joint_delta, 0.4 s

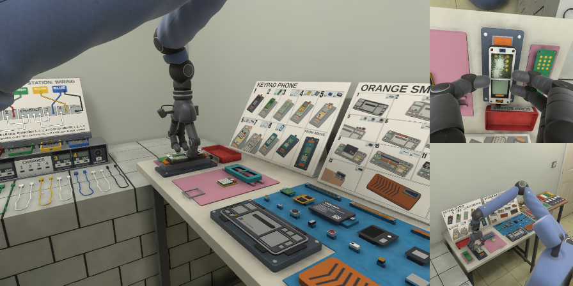R joints 119 17 -110 108 -69 22 100, 691 40 51, 0 3 -100, 17 98 3, 37, tips 0 -32 160, 15 28 160, -15 28 160. Torso joints 460. Base. Camera 209 -685 303, 62 74 -25, 76 -65 -3

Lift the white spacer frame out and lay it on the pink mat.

R512517495515501506496485t500508496i500494498m500494498
